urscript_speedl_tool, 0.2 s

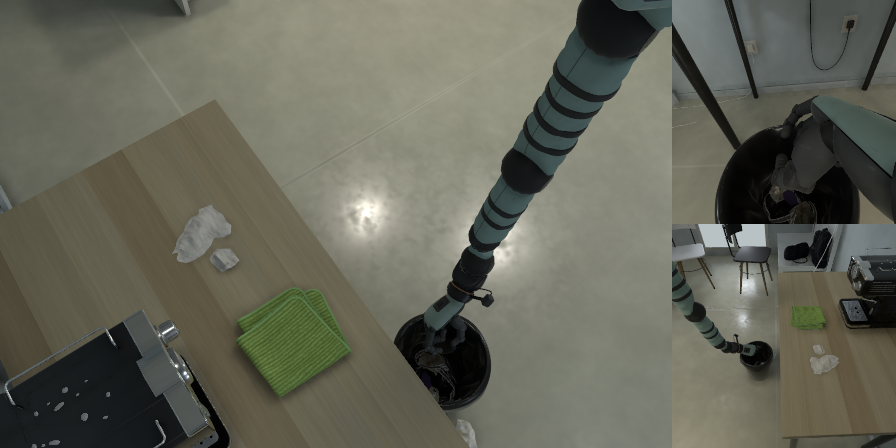R 265 1558 385, 20 76 -61, -95 0 -31, 13, tips 15 27 109, 23 66 110, 5 44 74, -11 40 66, -27 37 59. Base. Camera 1900, 0 91 42, 100 0 0

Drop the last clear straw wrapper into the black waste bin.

speedl(in_tool([0.006, 0.001, -0.004, -0.01, -0.03, -0.01]), a=5)
rq_move(219)
set_thumb([0.000, 0.000, 0.000])
set_index([0.000, 0.007, 0.000])
set_middle([0.000, 0.000, 0.000])
set_ring([0.000, 0.000, 0.000])
set_little([0.000, 0.000, 0.000])
set_base([0.000, 0.000, 0.00])
